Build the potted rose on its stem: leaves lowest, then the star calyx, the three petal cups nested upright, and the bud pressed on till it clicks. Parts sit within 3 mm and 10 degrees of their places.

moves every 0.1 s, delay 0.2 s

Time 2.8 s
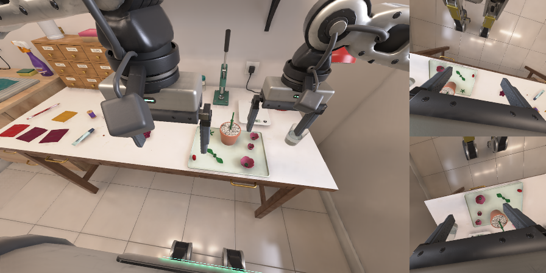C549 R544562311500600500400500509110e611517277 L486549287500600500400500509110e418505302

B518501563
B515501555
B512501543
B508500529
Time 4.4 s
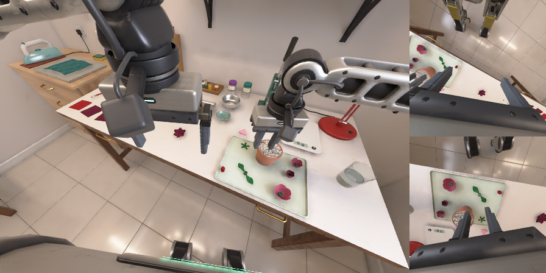C549 R543585312500600499400500504028e608528280 L484552289500600500401500512110e415508305

R498553503500493500500e494521503
R498549502500494500500
R498544502501495500500
R499533501500497500500
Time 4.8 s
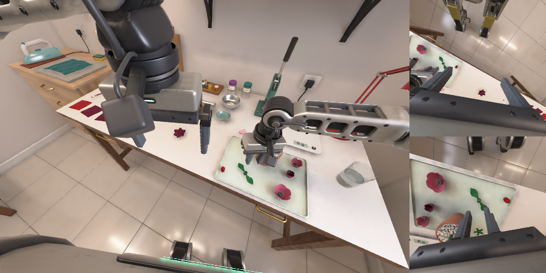C549 R542609313500600499400500494028e605539281 L484552289500600500401500512110e415508305

R500522500
R500514500
R500509500
R500505501
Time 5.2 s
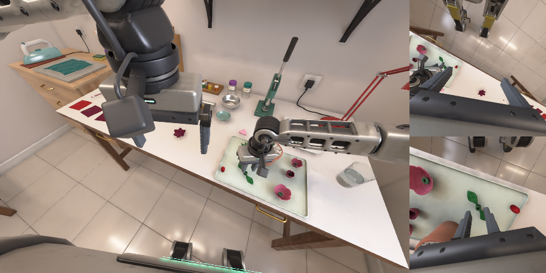C549 R542623314500600499401500490028e603546282 L484552289500600500401500512110e415508305

R500503500
hold
hold
R500500500
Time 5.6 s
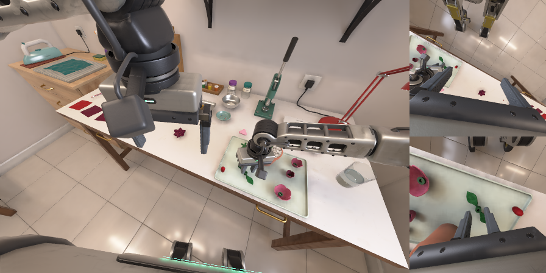C549 R542625314500600500401500490028e602548282 L484552289500600500401500512110e415508305

hold
R500501500500499500497
R500504501501497501500
R499508502501496501497
R499511502500496500500
R499512500500498500497
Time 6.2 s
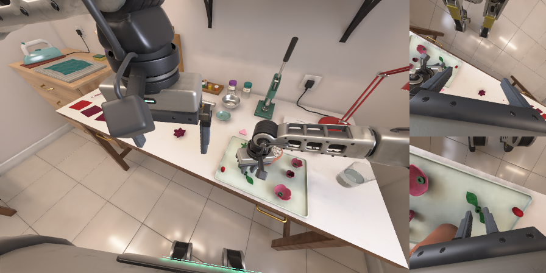C549 R541626314500600500401500488025e602548282 L484552289500600500401500512110e415508305

R500509500
R500505500
R500502500
hold
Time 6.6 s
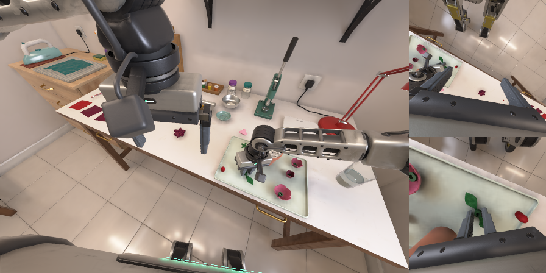C549 R541630314499600500401500485020e601550282 L485552289500600500401500512110e415508305

R500500500500500500497
hold
R500500500500500500497
hold
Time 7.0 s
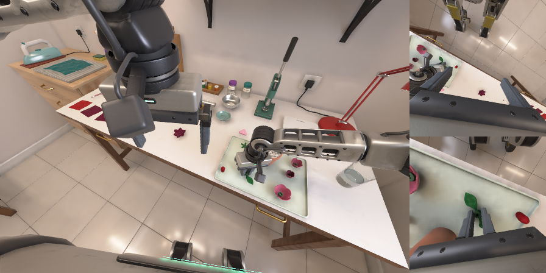C549 R541631314499600500401499485017e601550282 L484552289500600500401500512110e415508305

R500500500500500500497
hold
R500498500
R500487500
R500474500
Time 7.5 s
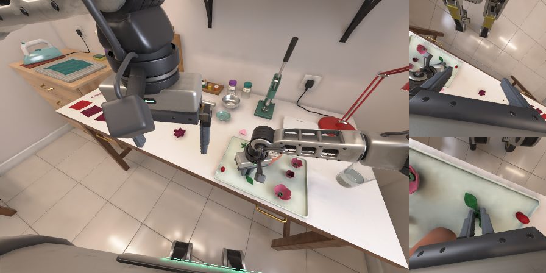C549 R541631314499600500401499485014e601550282 L484552289500600500401500512110e415508305

R500462500
R500453500
R500450500
R500450501500501500500
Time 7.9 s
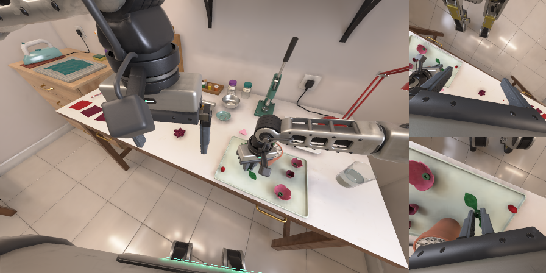C549 R541617314499600501401499485014e603545282 L484552289500600500401500512110e415508305

R504453503500506500500
R510459506499512500500
R522470514499516500500
R533480521500518500500
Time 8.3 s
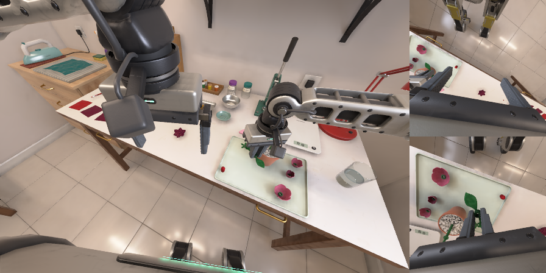C549 R542596315499600501400499491014e606535281 L484552289500600500401500512110e415508305

R539485524500518500500e512490488
R540485525500517500500e509491490
R536486523500515500500e506494493
R530489519500513500500e503495496
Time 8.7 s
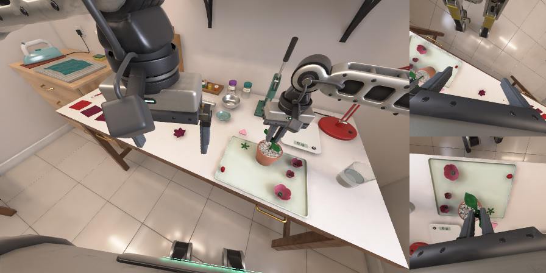C549 R557587324499600500402499518014e611530277 L484552289500600500401500512110e415508305

R520493513500509499500
R512496508500506499500
R506500504
R504503502
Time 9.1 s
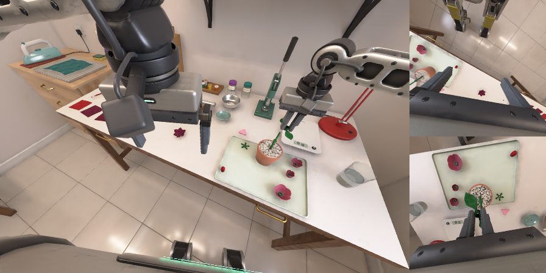C549 R568582331500600500406500534014e613528274 L484552289500600500401500512110e415508305

R502504501
R501503501
R500502500
hold
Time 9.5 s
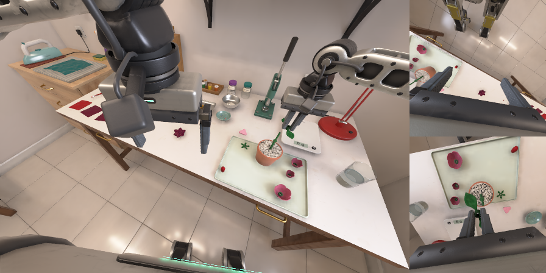C549 R570583332500600500407500536014e613528274 L484552289500600500401500512110e415508305

hold
hold
R493501500
R487503499
R489505499
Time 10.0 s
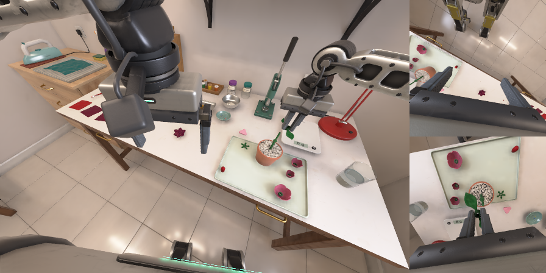C549 R570584332500600500407500536014e613528274 L484552289500600500401500512110e415508305

R494506499
R498505500
R499504500
R500505500
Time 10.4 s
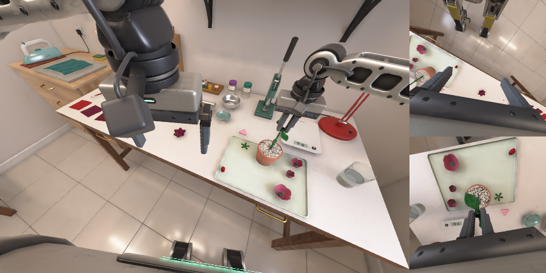C549 R566586332500600500407500536014e612529276 L485552289500600500401500512110e415508305

R500508500
R500514500
R500519500
R500521500
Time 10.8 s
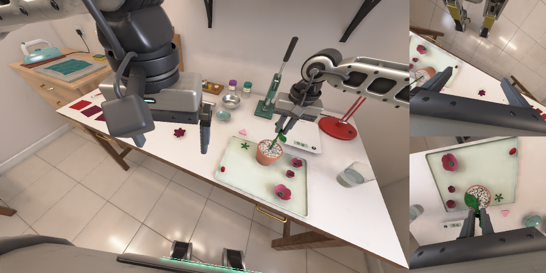C549 R566588332500600500407500536014e611530276 L484552289500600500401500512110e415508305

R500520500
R500514500
R500507500500500500510
hold
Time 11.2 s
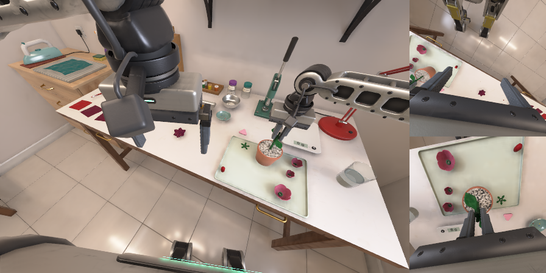C549 R566597332500600500407500536014e611534276 L484552289500600500401500512110e415508305

R500501500
hold
hold
hold
R500486500
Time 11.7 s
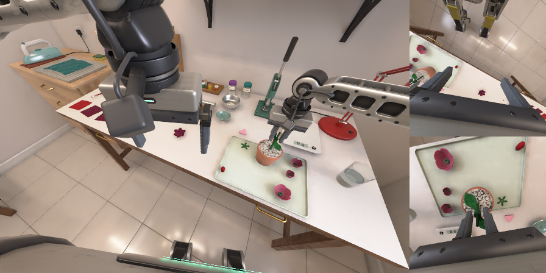C549 R566599332500600500407500536024e611535276 L484552289500600500401500512110e415508305

R499471501
R492465507500502500500
R485469513500505500500
R479489520500510500500
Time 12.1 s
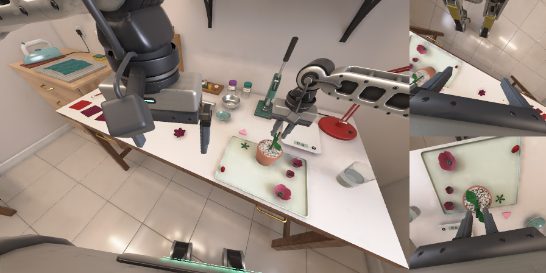C549 R565591333500600500407500536024e611532276 L484552289500600500401500512110e415508305

R475511523500516500530
R474529524500518500500
R475538524500517500500
R480545519500511500500e473519516
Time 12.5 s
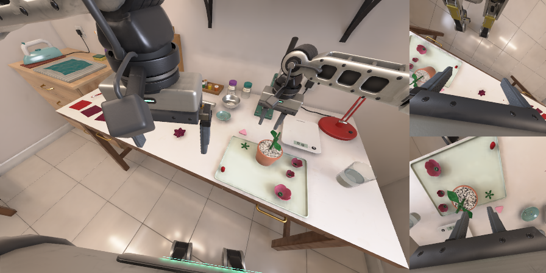C549 R555589341500600500415500553053e603531284 L484552290500600500401500512110e415508305

R486549514501506500500e478520511
R492549508
R497545503
R500534501
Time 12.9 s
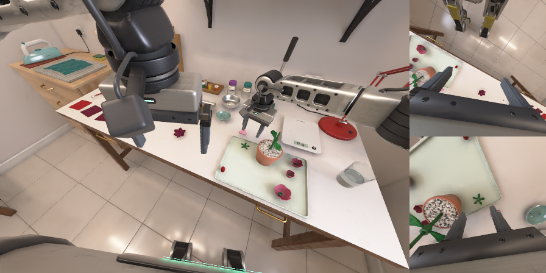C549 R547609349500600500424500565054e591539292 L484552289500600500401500512110e415508305

R500523500
R500514500
R500510500
R500506500
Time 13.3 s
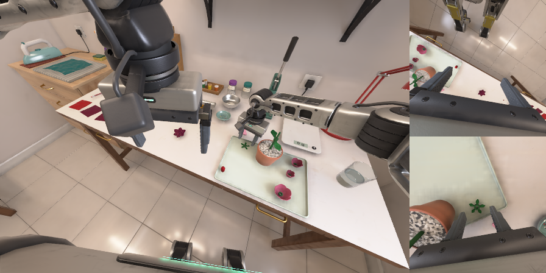C549 R547622349500600500424500565054e587546293 L484552289500600500401500512110e415508305

R500503500
R500501500
hold
hold
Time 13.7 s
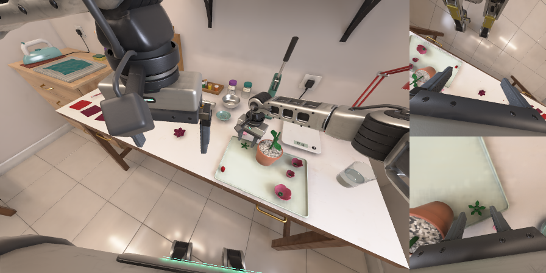C549 R547625349500600500424500565054e586548292 L484552289500600500401500512110e415508305

R500509500500500500497
R500518500499501500500
R500516500499501500497
R500508500500500500500
R500503500
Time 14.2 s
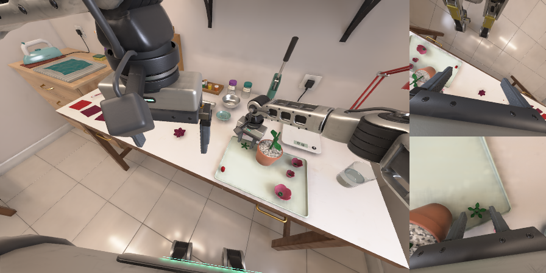C549 R547629350500600500424500565051e584550293 L484552290500600500401500512110e415508305

hold
hold
R500500501500500500497
hold
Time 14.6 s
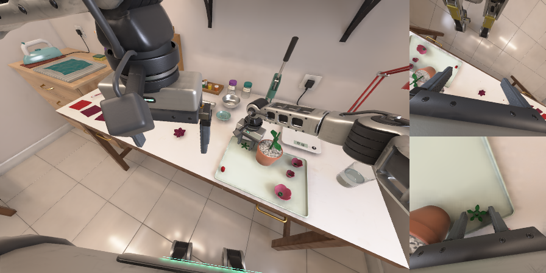C549 R547631349500600500424500565048e584551293 L484552289500600500401500512110e415508305

R500500500500500500497
hold
R500500500500500500497
hold
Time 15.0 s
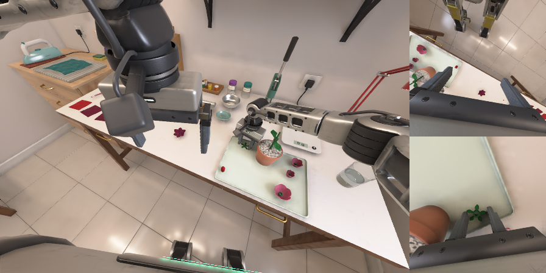C549 R547631350500600500424500565042e584551293 L484552289500600500401500512110e415508305

R500500500500500500497
hold
R500492500
R500478500
R500464500
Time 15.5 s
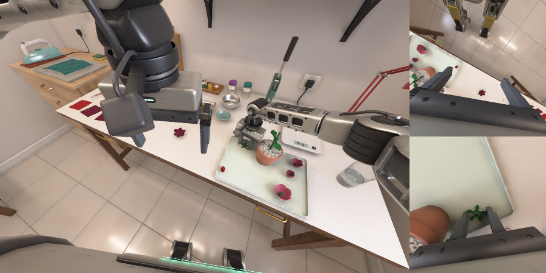C549 R547631350500600500424500565040e584551293 L484552289500600500401500512110e415508305

R501453500
R500447500
R501445499
R505448494
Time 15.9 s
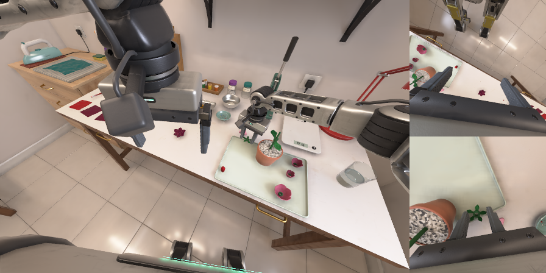C549 R547616350500600500424500565040e588544293 L484552289500600500401500512110e415508305

R514451487
R523460478
R531472471
R531483470
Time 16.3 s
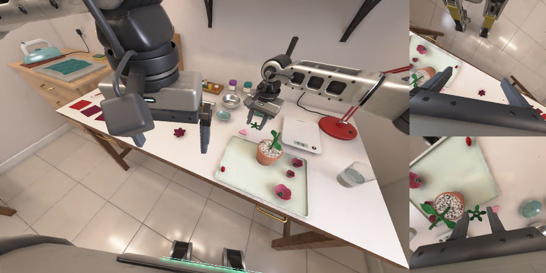C549 R550593347500600500424500565040e595533290 L484552289500600500401500512110e415508305

R526489475
R517496483
R509503492
R504506497
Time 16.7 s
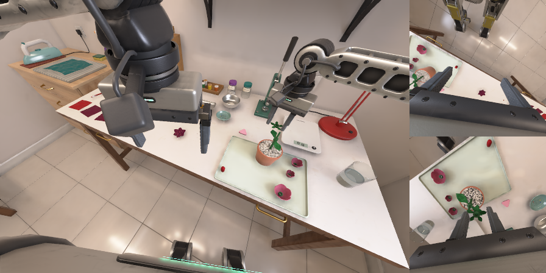C549 R562584335500600500424500565040e609529279 L484552289500600500401500512110e415508305

R501506499
hold
hold
hold
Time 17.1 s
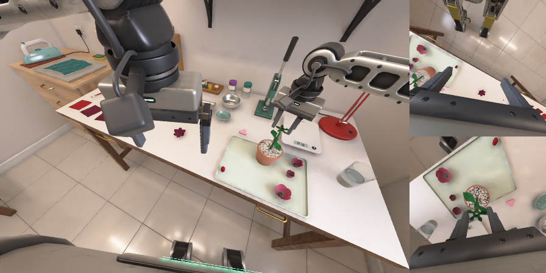C549 R565585332500600500424500565040e611529277 L484552289500600500401500512110e415508305

R500503500
R500505499
R500507499
R500508500
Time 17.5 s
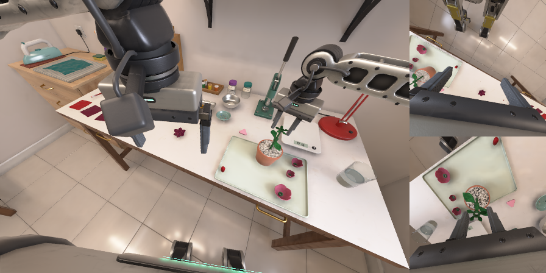C549 R565586332500600500424500565040e611530277 L484552289500600500401500512110e415508305

R500511501
R500514500
R500516500
R500515500
